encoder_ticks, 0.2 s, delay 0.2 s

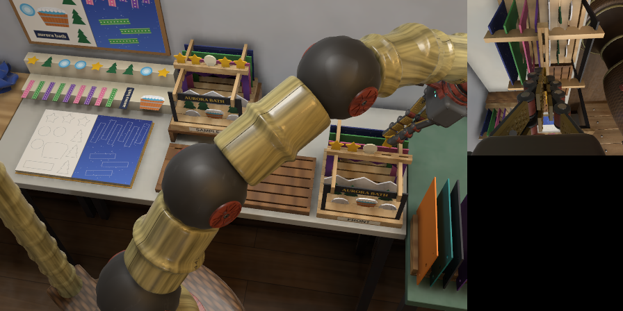R joints 14 38 21 62 20 82 35, 668 -66 220, -27 41 -87, -83 -55 0, 2. Torso joints 254. Base. Camera -62 -368 1172, 39 45 -81, 70 -71 -6
2209,2475,2288,2755,2270,2976,2449,2,254,0,0,2048

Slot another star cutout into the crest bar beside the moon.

2210,2487,2294,2752,2269,2957,2443,0,254,0,0,2048
